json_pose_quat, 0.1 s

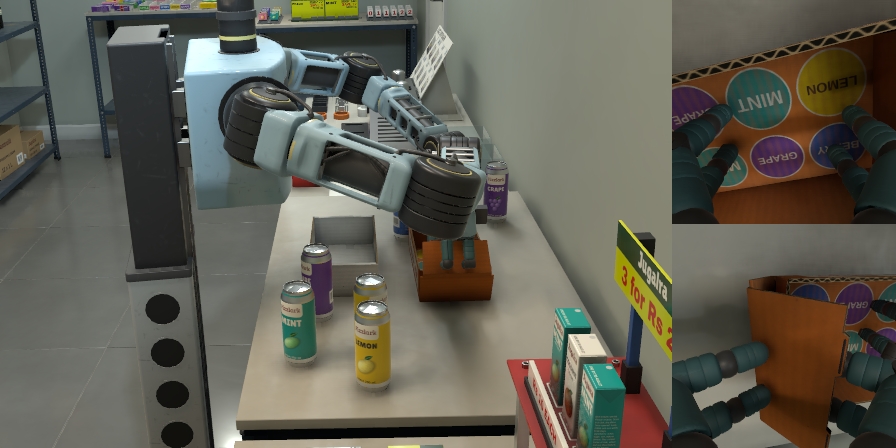R 403 -63 70, 3 17 -98, 13 98 18, 19, tips 19 -17 109, 19 18 109, -19 18 109, -19 -18 109. L 431 105 17, 0 -1 -100, 37 93 -1, 85, tips 19 53 131, 19 -48 132, -19 -48 131, -19 46 131. Base. Camera 24 -1410 699, 12 92 -36, 99 -14 -3
{"right": {"position": [0.403, -0.063, 0.070], "rotation": [0.007, 0.068, 0.994, 0.088], "gripper": 0.019, "thumb": [0.019, -0.017, 0.109], "index": [0.019, 0.018, 0.109], "middle": [-0.019, 0.018, 0.109], "ring": [-0.019, -0.018, 0.109]}, "left": {"position": [0.431, 0.105, 0.017], "rotation": [0.002, 0.190, 0.982, -0.004], "gripper": 0.085, "thumb": [0.019, 0.053, 0.131], "index": [0.019, -0.048, 0.132], "middle": [-0.019, -0.048, 0.131], "ring": [-0.019, 0.046, 0.131]}, "base": [0.000, 0.000, 0.000]}

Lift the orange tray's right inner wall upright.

{"right": {"position": [0.402, -0.096, 0.081], "rotation": [0.007, 0.068, 0.988, 0.138], "gripper": 0.020, "thumb": [0.019, -0.018, 0.109], "ring": [-0.019, -0.017, 0.108]}, "left": {"position": [0.429, 0.106, 0.002], "rotation": [0.002, 0.189, 0.982, 0.001], "gripper": 0.096, "thumb": [0.019, 0.049, 0.131], "index": [0.019, -0.061, 0.130], "ring": [-0.019, 0.049, 0.132]}, "base": [0.000, 0.000, -0.001]}
